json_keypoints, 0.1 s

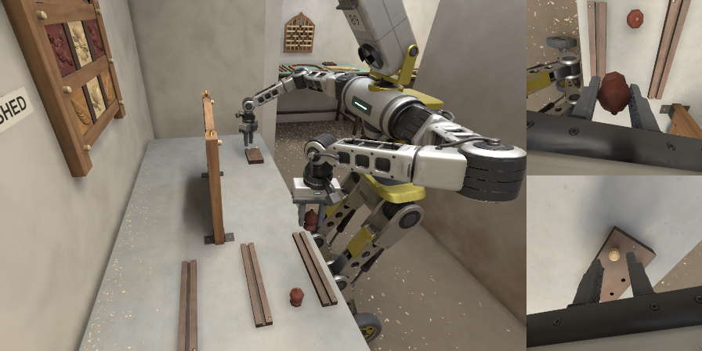R 389 -552 73, 0 0 -100, -70 -71 0, 32. L 356 270 222, 0 0 -100, 99 -17 0, 37. Base. Camera 602 776 695, -19 -83 -53, -98 20 3
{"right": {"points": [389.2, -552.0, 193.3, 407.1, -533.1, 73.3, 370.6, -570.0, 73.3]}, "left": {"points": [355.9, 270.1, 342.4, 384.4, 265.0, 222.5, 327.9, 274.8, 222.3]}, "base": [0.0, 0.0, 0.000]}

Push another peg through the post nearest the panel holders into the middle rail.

{"right": {"points": [388.4, -551.3, 189.8, 406.4, -532.7, 69.8, 369.8, -569.7, 69.9]}, "left": {"points": [355.9, 270.2, 342.4, 379.6, 265.9, 222.4, 332.8, 274.0, 222.3]}, "base": [0.2, 0.0, 0.000]}
